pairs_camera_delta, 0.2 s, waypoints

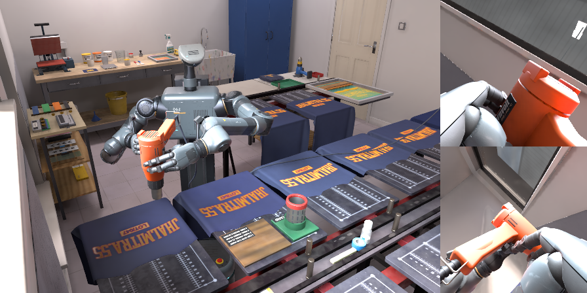R -228 -12 1237, 98 8 -20, -21 26 -94, 71, tips 17 -13 122, 29 105 124, 6 44 75, -13 40 67. L -209 47 1079, -93 25 28, 19 -34 92, 74, tips 17 -5 124, 28 -100 126, 6 -92 125, -14 -43 56. Base. Camera 937, -2 -90 -44

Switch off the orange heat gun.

R: position x=+22 y=+2 z=-3 rotation rx=+0.0 ry=+0.0 rz=+0.1 grip=-1 thumb thumb_x=+0 thumb_y=+0 thumb_z=+0 index index_x=+0 index_y=+0 index_z=+1 middle middle_x=+0 middle_y=+1 middle_z=+0 ring ring_x=+0 ring_y=+0 ring_z=+0 | L: position x=+1 y=-2 z=+0 rotation rx=+0.7 ry=+0.0 rz=-0.1 grip=-15 thumb thumb_x=+9 thumb_y=-48 thumb_z=-11 index index_x=+3 index_y=+14 index_z=+3 middle middle_x=-3 middle_y=+25 middle_z=-4 ring ring_x=+0 ring_y=+0 ring_z=+0 | base forward=+0 left=+0 turn_left=+0.0
